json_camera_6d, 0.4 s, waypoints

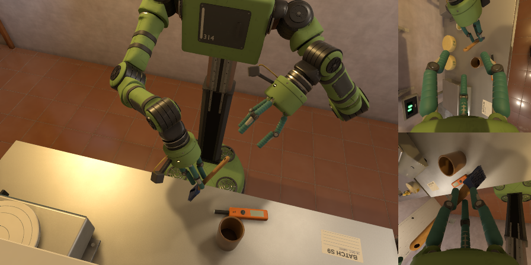R -1 131 746, 35 75 57, -92 16 36, 26. L 119 0 650, -66 71 23, -25 -50 83, 67. Camera 883, 6 -62 -79
{"right": {"position": [-0.001, 0.131, 0.746], "rotation": [-0.180, 0.646, -0.742, -0.920, 0.155, 0.359], "gripper": 0.026}, "left": {"position": [0.119, 0.000, 0.650], "rotation": [-0.707, -0.491, -0.509, -0.249, -0.501, 0.829], "gripper": 0.067}}

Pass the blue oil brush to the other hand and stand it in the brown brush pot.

{"right": {"position": [0.030, 0.124, 0.730], "rotation": [-0.401, 0.685, -0.608, -0.765, 0.115, 0.634], "gripper": 0.000}, "left": {"position": [0.085, 0.041, 0.644], "rotation": [-0.840, -0.327, -0.433, -0.303, -0.380, 0.874], "gripper": 0.067}}
